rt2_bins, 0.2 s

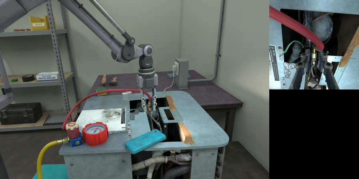R 494 298 6, 5 0 -100, 99 12 5, 24. Camera 418 -401 332, 2 94 -33, 100 -4 -5

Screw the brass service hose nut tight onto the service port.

0 131 128 128 122 178 127 198
